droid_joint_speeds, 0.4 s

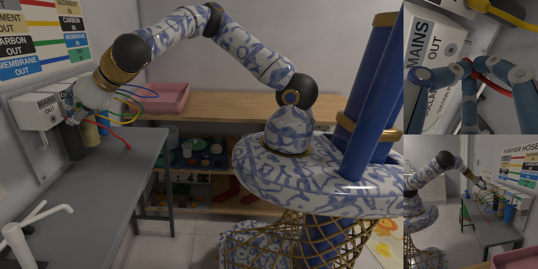R joints 34 56 83 107 68 -71 93, 661 118 1017, 76 -14 -63, -62 10 -78, 6, tips 0 -7 145, 12 5 147, -13 5 146. Torso joints 495. Base. Camera 297 602 1226, 5 -89 -46, -100 -6 1

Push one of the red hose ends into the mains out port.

[-0.02, 0.00, -0.01, -0.01, 0.00, -0.01, 0.00, 1.00, 0.000, 0.000, 0.000, -0.003, 0.001, -0.002, 0.003, 0.001, -0.002, 0.000, 0.000, 0.000, 0.000]
